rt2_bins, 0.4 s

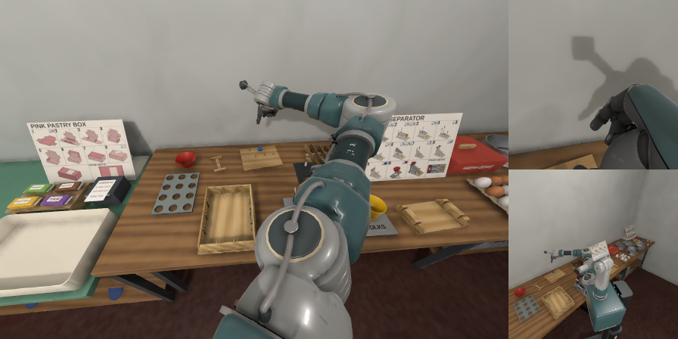R 367 -766 225, 32 -13 -94, -7 -99 11, 28, tips 15 17 124, 15 76 125, 6 44 74, -10 41 66, -22 39 59. Base. Head -65 45. Camera 85 -81 626, 30 -64 -71, -91 -42 0

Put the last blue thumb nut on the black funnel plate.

0 132 118 63 141 135 129 181 128 128 128 128 128 128 128 128 128 128 128 128 128 128 128 128 128 128 128 128
